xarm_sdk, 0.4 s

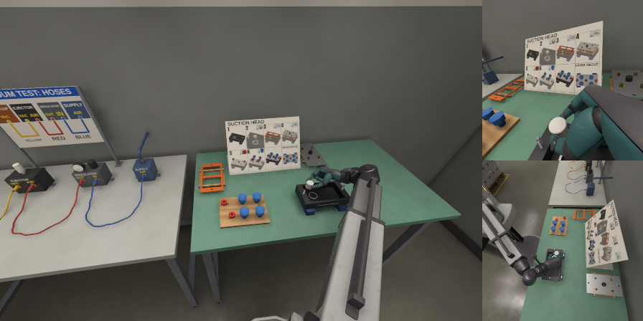R 634 -223 961, -10 75 -66, 99 13 1, 9, tips 15 26 122, 15 67 123, 7 32 71, -8 28 65, -17 31 57. Base. Camera 39 162 1612, 77 -7 -63, -9 -100 0
arm.set_servo_cartesian([634.1, -223.1, 960.6, 179.5, -49.1, 98.0])
arm.set_gripper_position(79)
arm.move_thumb(14.9, 25.8, 121.7)
arm.move_index(15.0, 67.0, 122.8)
arm.move_middle(7.0, 32.0, 70.9)
arm.move_ring(-8.0, 28.1, 65.2)
arm.move_little(-16.6, 30.6, 56.5)
base.move(0.0, 0.0, 0.0)

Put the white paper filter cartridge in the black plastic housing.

arm.set_servo_cartesian([613.1, -246.0, 937.0, 179.9, -49.0, 98.1])
arm.set_gripper_position(0)
arm.move_thumb(16.2, 38.4, 118.8)
arm.move_index(16.2, 55.1, 120.9)
arm.move_middle(7.0, 31.8, 71.5)
arm.move_ring(-8.3, 28.4, 64.5)
arm.move_little(-16.3, 30.7, 57.6)
